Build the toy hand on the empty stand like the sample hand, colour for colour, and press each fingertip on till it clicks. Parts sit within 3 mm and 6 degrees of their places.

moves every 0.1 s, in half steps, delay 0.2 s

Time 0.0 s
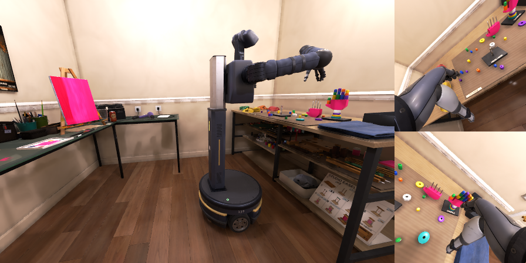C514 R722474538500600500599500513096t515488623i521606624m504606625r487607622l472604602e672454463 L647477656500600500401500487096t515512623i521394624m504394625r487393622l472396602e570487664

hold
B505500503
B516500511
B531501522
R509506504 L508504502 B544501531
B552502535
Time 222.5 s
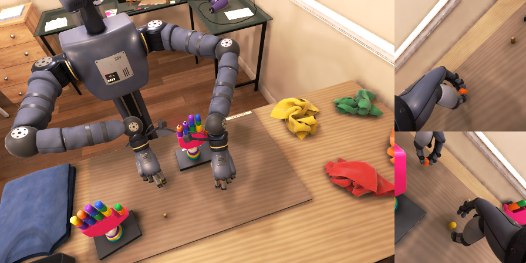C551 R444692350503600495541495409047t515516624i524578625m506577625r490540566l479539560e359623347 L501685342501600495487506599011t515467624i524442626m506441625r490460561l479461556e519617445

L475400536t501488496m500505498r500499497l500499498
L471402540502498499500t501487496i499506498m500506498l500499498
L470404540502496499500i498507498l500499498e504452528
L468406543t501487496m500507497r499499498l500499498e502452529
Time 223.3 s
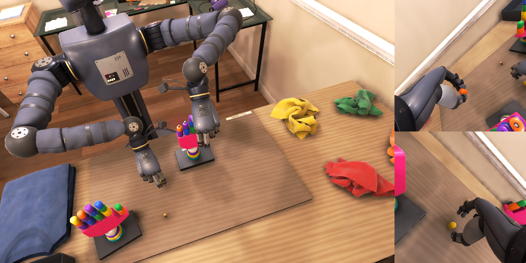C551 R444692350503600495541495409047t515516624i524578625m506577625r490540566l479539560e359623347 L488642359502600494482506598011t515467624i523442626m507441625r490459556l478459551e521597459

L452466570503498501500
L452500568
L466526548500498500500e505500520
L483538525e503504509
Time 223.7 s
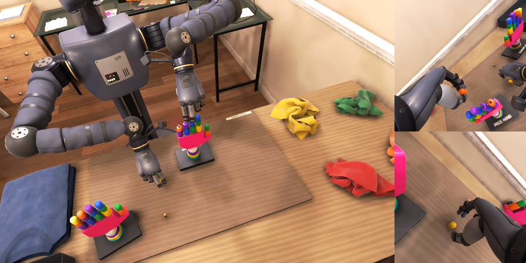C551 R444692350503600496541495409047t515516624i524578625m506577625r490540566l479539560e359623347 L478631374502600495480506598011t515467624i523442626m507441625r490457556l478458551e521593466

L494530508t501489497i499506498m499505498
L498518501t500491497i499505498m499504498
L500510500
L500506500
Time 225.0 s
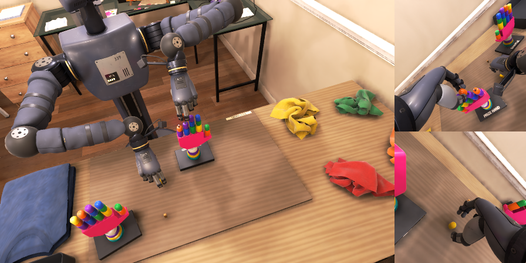C551 R444692350503600495541495409047t515516624i524578625m506577625r490540566l479539560e359623347 L475639379500600494479506598011t514467624i523442625m506441625r490457556l478458551e523595467

L500512500
L500512500
hold
hold
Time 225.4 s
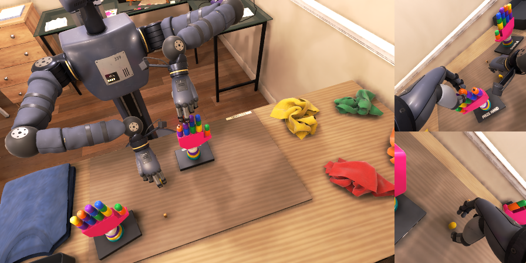C551 R444692350503600495541495409047t515516624i524578625m506577625r490540566l479539560e359623347 L475642378499600494479506598011t514467624i523442625m506441625r490457556l478458551e523597467

L498502501
hold
Lt501489497i499506498m500505498
L500506500t502483495i499509497m500508497
L500510500t502481494
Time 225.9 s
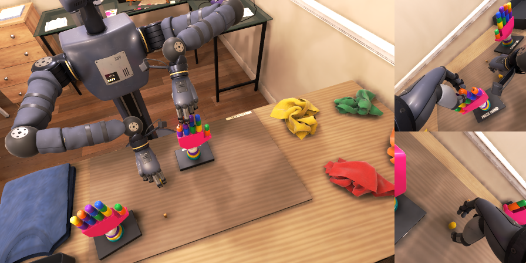C551 R444692350503600495541495409047t515516624i524578625m506577625r490540566l479539560e359623347 L474642378499600493479506598011t514467624i523442625m506441625r490457556l478458551e523597467

L500514500t502480493i498511496m500510496
L500520500t502478492i497512496m500512495
L503526501t503476490i497513495m499513494
L503528501t503475489i497514494m499514493
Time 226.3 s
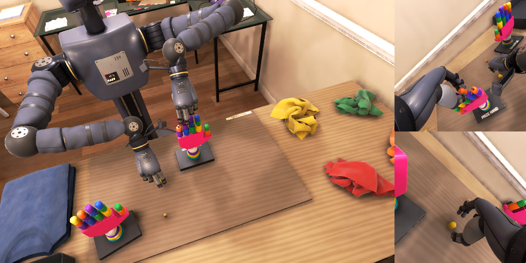C551 R444692351503600495541495409047t515516624i524578625m506577625r490540566l479539560e359623347 L474643378500600493479507598009t515466624i524442625m506441625r490457556l478458551e523598467

L503524501
L503524501m500513494
L504518501
R504502499501500502500 L505508502
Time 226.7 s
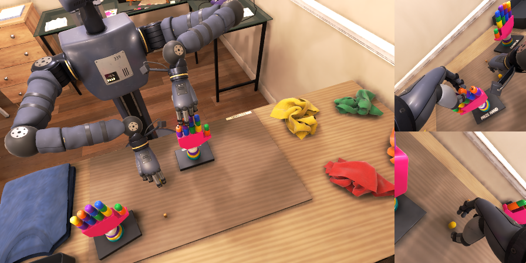C551 R444692351503600495541495409047t515516624i524578625m506577625r490540566l479539560e359623347 L474645378500600492479508598008t515465623i524443625m506441625r490457556l478458551e523598467

L504502501
L503498501
L501496502
Lt503478492i497511496
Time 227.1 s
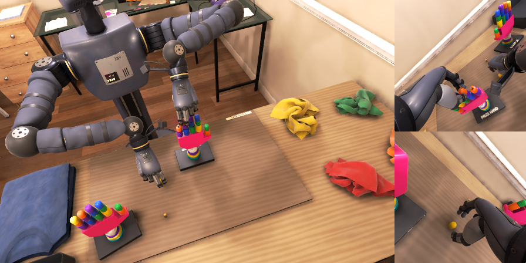C551 R444692351502600496541495409047t515516624i524578625m506577625r490540566l479539560e360623347 L474644378500600493479506598009t515466623i524443625m507441625r490457556l478458551e523598467

R497498499 L499498498t502483494i498509497m499511495
hold
Lt502482494
Lm499510496
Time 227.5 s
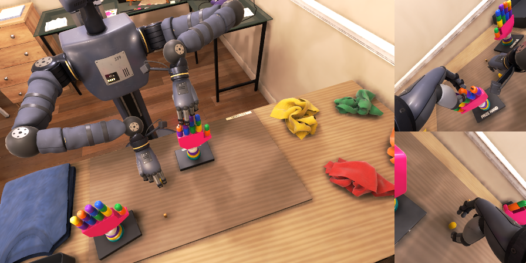C551 R444692350502600496541495409047t515516624i524578625m506577625r490540566l479539560e360623347 L474644378499600494479506598009t515466623i525443625m507441625r490457556l478458551e523598467

R498510501t500508500i500492500m500492500 Lt501491497i498504498m499505498
R498528501t500512500i500488500m500488500 Lt500500499i500499500m501500500
R497534499t500511500i500488500m500488500 L500496500t500501500i500498500m500499500
R500528500499502498500t500510500i500488500m500488500 Lt500502500i500497500m500497500
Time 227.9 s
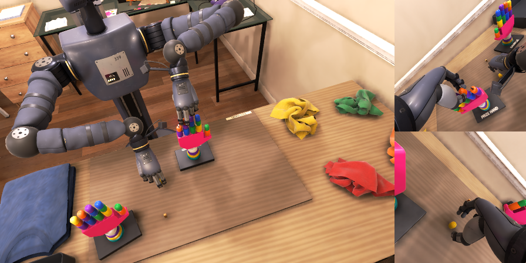C551 R444695350502600496541495409034t515522624i524571625m507571625r490540566l479539560e360624347 L474644378499600494479506598011t515467624i524442625m507440625r490457556l478458551e523598467

R500518500t500510500i500490500m500495500 L500484500t500503500i500497500m500496500
Ri500495500m500495500 L501466502t500508500i500491500m500492499r500501502l500501501e496482506
Rt499500500i499496500m500496500 L513452500t500515500i500483500m500485499r500503503l501503503e496478512
Rt501502499i499496499m500497499l500500499 L536444494502502499500t500520501i499478500m500480500r500502506l500501504
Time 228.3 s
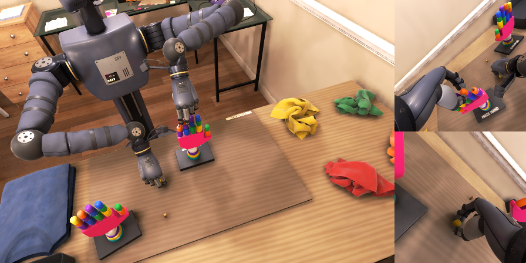C551 R444699350503600495541495409013t515532625i524560626m507561625r490540566l479539560e360627348 L475640378499600494479506598020t515471624i525437625m507435625r490457556l478458551e523596467

Rt501508497i498494498m499496498r500500497l500500497 L562450491t500515501i499484500r500501504l500501503
R502498499t502510497i499496498 L585466489504504501500l500499504
R503484501t501511497i499494498m500496499r500500497 L595484488504504501500m499498500r500500502l501501504
R503464501r500500497l501501498e497474497 L597500487504504499500r500500502l501501504
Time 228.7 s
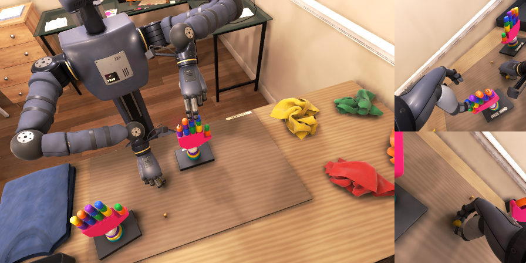C551 R444699350503600495541495409012t515532624i523559626m506559625r490540564l479539557e360627348 L487630377499600496481504598059t515490625i524416625m507416625r490459561l478460555e523595472

R501440504l501501498e499460498 L595510486504504499500r500500502e505512513
R505416507500502500500r500500497l501501498e502452499 L590514485504502499500r500500502e502504506
R508404510500504500500r500500497l500500498e507446502 L579512489502502499500r500500502e504514499
R513400514501504502500 L561510493502502499500r500500502e504516499
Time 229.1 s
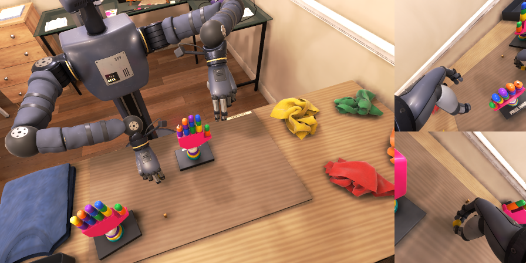C551 R445686351503600495540494409011t515533624i524559626m506559625r490540561l479540555e360620347 L509631374499600499484501599060t515491625i524416625m506416625r490460564l479461559e525598475

R517400519501504502500r500501497l500500498 L539506495
R521402522500506500500 L514502497
R521404524500506500500
R523406528500506500500r499501499l500501499e532444519
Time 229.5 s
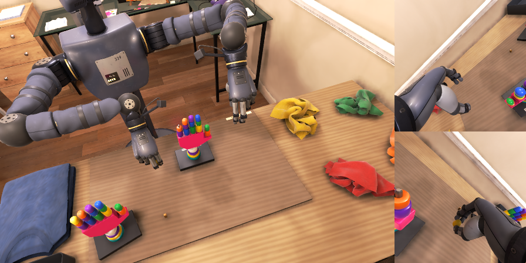C551 R448664355502600495536495407011t515532624i524559626m506559625r490541558l479540553e363608349 L518633373499600500485500599060t515491625i524416625m506416625r490460566l479461559e525601475

R528408531
R533410535500504500500 L500500500
R538418542500506500500r500501499l500501499
R544430548500506500500
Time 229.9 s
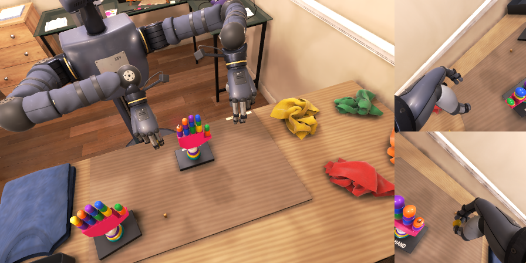C551 R454643362502600495533494406011t515532624i524559626m506559625r490542557l478541552e371597354 L518633373500600500484500599060t515491625i524416625m506416625r490460566l479461559e525601475

R551456554500504500500e565468541
R556488557500504500500e565466547
R546516546e552478539
R526532527e533498520
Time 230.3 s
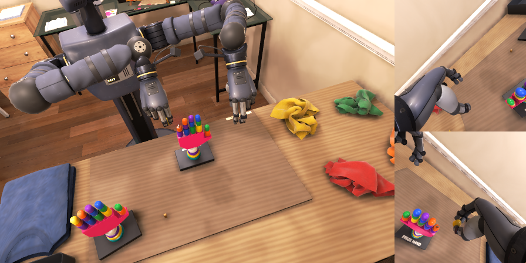C551 R465633374502600495529495405011t515532624i524559626m506559625r490542556l478542551e385589363 L518633373500600500484500599060t515491625i524416625m506416625r490460566l479461559e525600475

R510534511
R501524502
R498512501500500500500
R500506500
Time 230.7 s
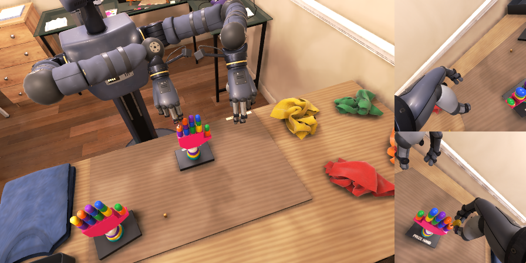C551 R469640377502600495529495404011t515532624i524559626m507559625r490542556l478542551e390589365 L518633373500600500484500599060t515491625i524416625m506416625r490460566l479461559e525600475

R500504500
R500504500 L501500502
hold
hold
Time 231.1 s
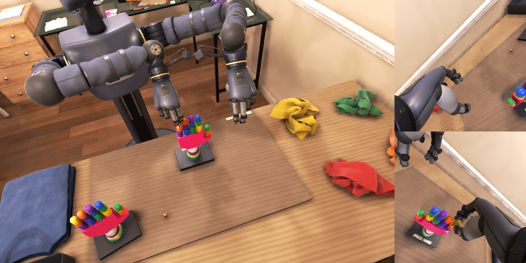C551 R469641377502600495529494404011t515532624i524559626m506559625r490542556l478542551e390590365 L518633373500600500484500599060t515491625i524416625m506416625r490460566l479461559e525600475

hold
L499500498
L500500500
L498500501
hold
R499500498498500501500
R501506496497500503500
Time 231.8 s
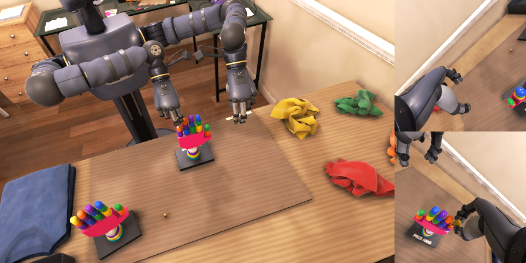C551 R469641377502600495529494404011t515532624i524559626m507559625r490542556l478542551e390590365 L518633373500600500484500599060t515491625i524416625m506416625r490460566l479461559e525600475

R501510497498500505500
R500510500
R500510500
R499510498
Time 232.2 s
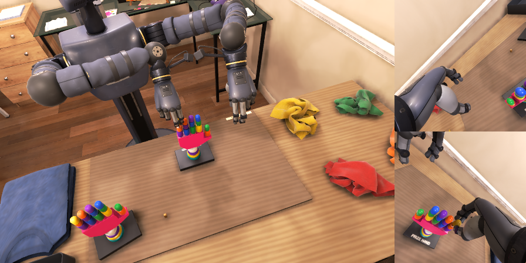C551 R469643377499600493529494404011t515532624i524559626m506559625r490542556l478542551e391591366 L518633373500600500484500599060t515491625i524416625m506416625r490460566l479461559e525600475

R497508499499500498500
R493506498501500496500
R491504499501500496500
R491504499502500495500
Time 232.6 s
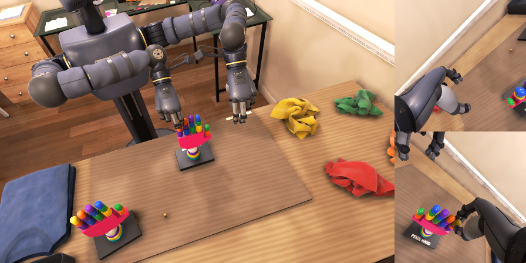C551 R468644377501600493529493404011t515533624i524559626m506559625r490542556l478542551e390592365 L518633373500600500484500599060t515491625i524416625m506416625r490460566l479461559e525600475

R493504498502500495500
R493504498502500495500 L502500499
R495504498501500496500t501511497i499493498m499495498r500501500
R497502499t501512496m499494497
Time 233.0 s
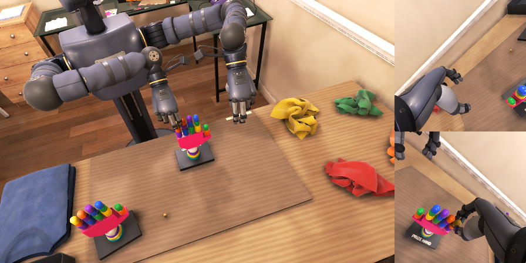C551 R467645376505600495529493404011t515533624i524559626m506559625r490542556l478542551e387592363 L518633373500600500484500599060t515491625i524416625m506416625r490460566l479461559e525600475

Rt501514496i498492497
hold
Rt501509498i499494498m500497499
R499502498t502514495i498491497m500494497
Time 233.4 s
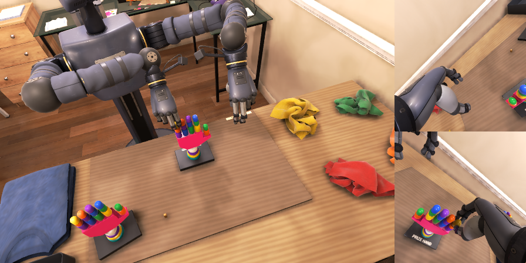C551 R467645376506600494528493404010t515533624i524559625m506558625r490543556l478542551e387593362 L518633373500600500484500599060t515491625i524416625m506416625r490460566l479461559e525601475

R499508498t503522492i498487496m500491496
R499514498t503526490i497486495m500489495
R500518500t503526489i497485494m500489495
R500524500 L499500498
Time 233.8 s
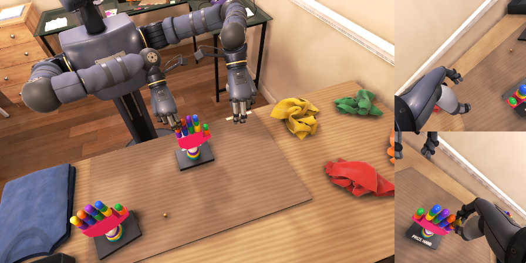C551 R467646376506600494528493404009t515534624i525558626m506557624r490543556l478542551e387593362 L518633373500600500484500599060t515491625i524416625m506416625r490460566l479461559e525600475

R500528500
R502530499t503525490
R503526501 L504502499
R503522501
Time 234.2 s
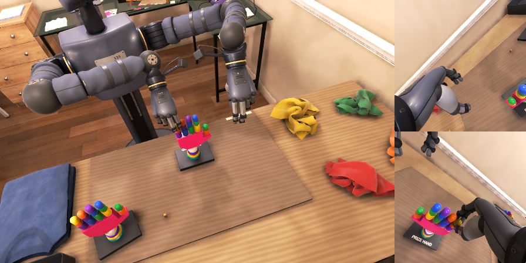C551 R467647376507600494528492404008t515535623i525558625m506558625r490543556l478542551e387594362 L517632373500600500484500599060t515491625i524416625m506416625r490460566l479461559e525600475

R503514501
R502506499
R502500499
R500498500t503524491i497486495e499492503
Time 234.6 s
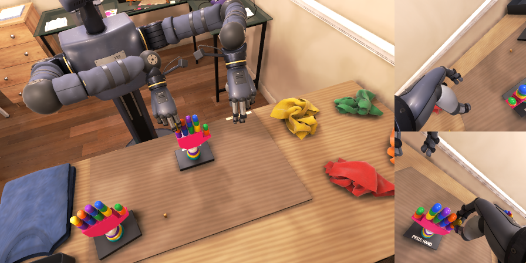C551 R467647376506600494528493404009t515534623i525558625m506558625r490543556l478542551e387594362 L518633373500600500484500599060t515491625i524416625m506416625r490460566l479461559e525601475

hold
Rt502516494i497490496m499492496
Rt502515495i497491497m499493497 L497500499
Rt502514496 L497500499
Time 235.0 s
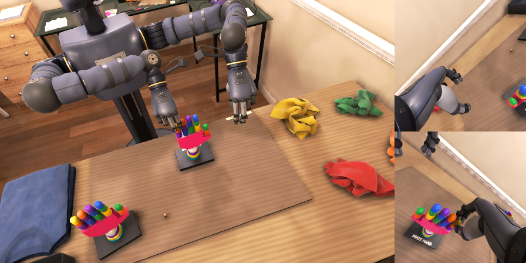C551 R467647376505600494528493404009t515534624i525558626m506558625r490543556l478542551e387593362 L518633373500600500484500599060t515491625i524416625m506416625r490460566l479461559e525601475

Rt502514495
Rt502513496i497491497m500494497
R502500499t501511497i498493498m500495498
R502500499501500502500t501509498i498494498m500496499
R504500501499502504500t501507498m500497499
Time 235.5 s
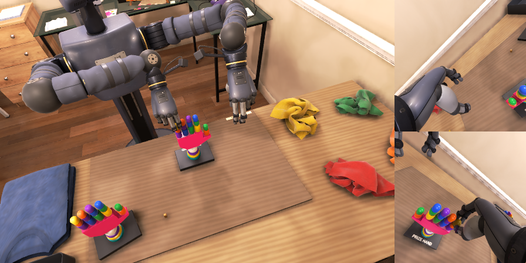C551 R467647376506600494528493404010t515534624i524559626m506558625r490543556l478542551e387593362 L518633373500600500484500599060t515491625i524416625m506416625r490460566l479461559e525601475

R507500502500502506500t501506498i499495498
R507500502
Rt501506499i499496499m500498499r500499501l501499501
Rt501505499 L500500500
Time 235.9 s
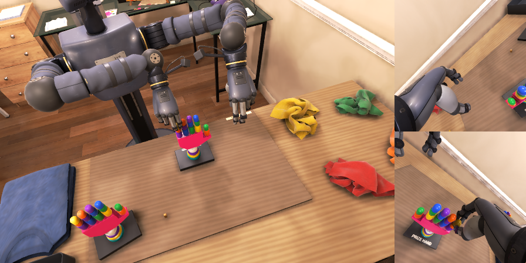C551 R468647376502600495528494404011t515533624i524559626m506558625r490543556l478542551e389593364 L517633373500600500484500599060t515491625i524416625m506416625r490460566l479461559e525601475

Rr500499502l501499502
R500500500t500506498 L501500502
Rt500505498m500499499
Rt500504499i499497499
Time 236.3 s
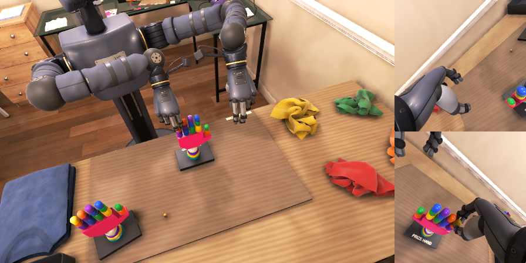C551 R468647376502600495528494404011t515532624i524559626m506558625r490542558l479541552e389593364 L518633373500600500484500599060t515491625i524416625m506416625r490460566l479461559e525601475

Rt500501500i500499500m500499500
Rt500499500i500501500m500501500
Rt500498500i500502500m500502500
Rt500497500i500503500m500504500
Rt500496500i500504500m500505500
Rt501489500i500513499m500513500r500499503l500499502 L499500498
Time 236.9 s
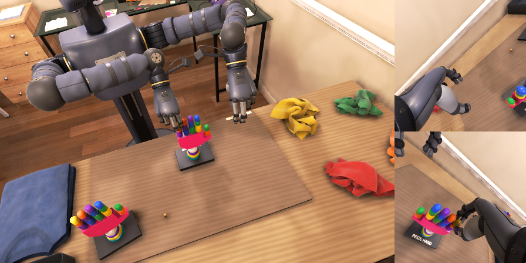C551 R468646376502600495528494404015t514531624i524561626m506560625r490542558l479541553e389593364 L518633373500600500484500599060t515491625i524416625m506416625r490460566l479461559e525601475

Rt501482500i499519499m500519500r500499505l500498503
Rt500483500i499519499m500519500r500500504l500498503
Rr500501503l501498503
Rt500495500i500505500r500500502l501499502
